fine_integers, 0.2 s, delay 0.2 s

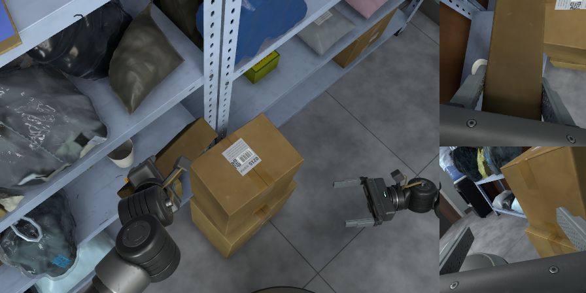R 476 -80 539, -16 98 -7, 96 14 -26, 110. L 441 388 776, 60 3 -80, -63 -61 -49, 64. Camera 152 269 1646, 39 0 -92, 7 -100 3
47565,-8020,53929,-12693,-11528,-8671,11000,44135,38795,77610,-24477,11928,-7874,6359

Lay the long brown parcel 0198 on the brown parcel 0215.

47561,-8018,53956,-12686,-11528,-8675,11000,47508,31404,73212,-26154,13567,-8803,5681
